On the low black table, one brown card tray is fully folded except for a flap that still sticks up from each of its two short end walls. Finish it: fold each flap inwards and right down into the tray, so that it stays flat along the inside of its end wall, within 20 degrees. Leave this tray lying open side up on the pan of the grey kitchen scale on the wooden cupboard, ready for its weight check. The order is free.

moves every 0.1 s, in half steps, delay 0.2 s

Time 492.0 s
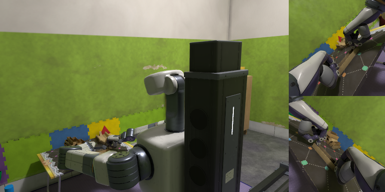C511 R429664595456588518419453536000t521544580i517546624m506544574r490540566l478539559e542606551 L406664576492588546514547413000t521456580i517452625m506457575r490460566l478461560e416607454

R498500496 L503498502i500501500
R492498494 L508496506
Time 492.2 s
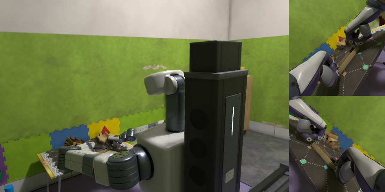C511 R429664596456588518419453536000t521544580i517547624m506544574r490540566l478539559e542605551 L406664575492588546514547413000t521456580i517451625m506457575r490460566l478461560e416607454

R489492492 L511492508
R489484492 L510486510
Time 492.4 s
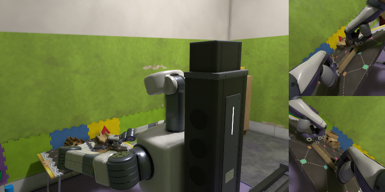C511 R429664596456588518419453536000t521544580i517549625m506544574r490540566l478539559e542605551 L406664575492588546515547413000t521456580i517452625m506457575r490460566l478461560e416607454

R492474491i500499500 L508474509
R493468492500502500500 L506464505
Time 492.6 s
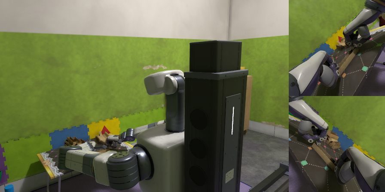C511 R428663595456588518419453536000t521544580i517549625m506544574r490540566l478539559e542606551 L407663576492588546515547413000t521456580i517452624m506457575r490460566l478461560e416607454

R494470495496508495500 L502456491
R497476498494516491500 L498452473
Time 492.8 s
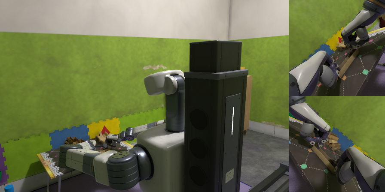C511 R427661594456588518419453536000t521544580i517549625m506544574r490540566l478539559e542605551 L408661577492588546514547413000t521456580i517452624m506457575r490460566l478461560e417605455

R497478498493518490500 L496442449
R498480499491520488500 L496436426
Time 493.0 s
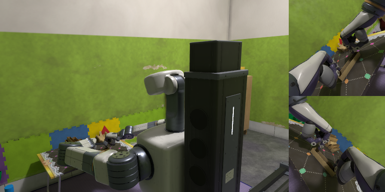C511 R427658594458589518420454538000t521544580i518547624m506544574r490540566l478539559e542604552 L408656577492588546514547413000t521456580i517452624m506457575r490460566l478461560e415602454

R496480499491518488500 L498440410
R495480496492518487500 L501448403e451464405
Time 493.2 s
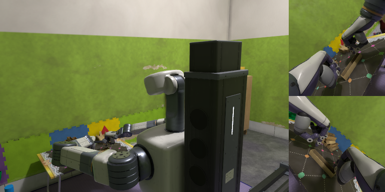C511 R427656593462591518421458544000t521544580i518547624m506544574r490540566l478539559e541604552 L408651572492588546515547413000t521456580i517452624m506457575r490460566l478461560e411599449

R495484496492520487500 L503458400
R495482494494520488500 L503464397
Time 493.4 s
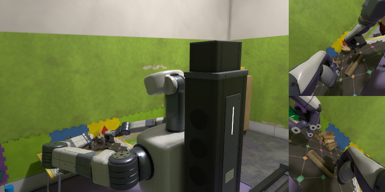C511 R426654593467593518422463551000t521544580i518547624m506544574r490540566l478539559e539602551 L407644563492588547515547413000t521456580i517452624m506457575r490460566l478461560e405596439

R495482494493520490500 L504474392
R493484492491518488500 L504476395
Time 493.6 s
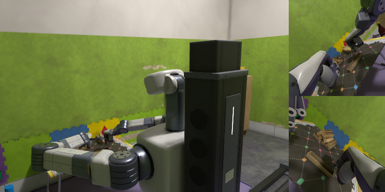C511 R426652593473595517424468557000t521544580i518547624m506544574r490540566l478539559e537600550 L408639553492588547514548413000t521456580i517452624m506457575r490460566l478461560e401593429

R493486490492518487500 L505478401
R491488488492518487500 L505484414
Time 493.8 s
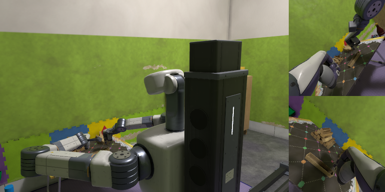C511 R426650592477596517427472563000t521544580i518547624m506544574r490540566l478539559e535598550 L408636542492588547515547413000t521456580i517452624m506457575r490460566l478461560e398592419

R494492491494516491500 L506490436
R495494494495512494500 L503496460
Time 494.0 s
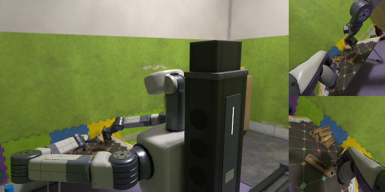C511 R425649591483597515430477568000t521544580i518547624m506544574r490540566l478539559e531596548 L408634532492588547515548413000t521456580i517452624m506457575r490460566l478461560e396591409

R498498496498506496500e489498494 L500498480e501488483
L500500493
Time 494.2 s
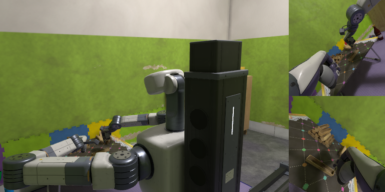C511 R425648590487598513434481573000t521544580i518547624m506544574r490540566l478539559e528595547 L409633525492588547515547413000t521456580i517452624m506457575r490460566l478461560e396591402

hold
hold
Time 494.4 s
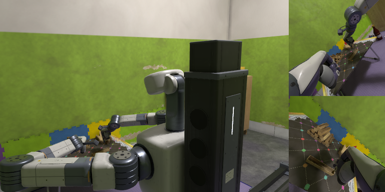C511 R425647590489599513436483575000t521544580i518547624m506544574r490540566l478539559e527594546 L409632523492588547515547413000t521456580i517452624m506457575r490460566l478461560e396590399

hold
Rt500500502i499504501
